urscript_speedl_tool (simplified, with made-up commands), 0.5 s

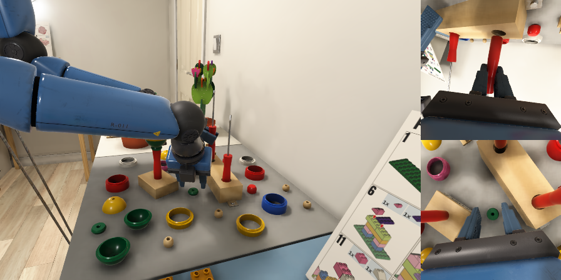R -33 304 525, 4 85 53, 100 0 -8, 43. L 13 224 638, 89 38 -24, 26 0 97, 18. Base. Camera 339, 1 34 94, 100 -4 0

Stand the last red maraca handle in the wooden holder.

right: speedl(in_tool([0.000, 0.000, 0.000, 0.00, 0.00, 0.00]), a=5)
right: rq_move(139)
left: speedl(in_tool([0.020, 0.001, 0.009, 0.00, 0.00, 0.00]), a=5)
left: rq_move(255)
set_base([0.000, 0.000, 0.000])
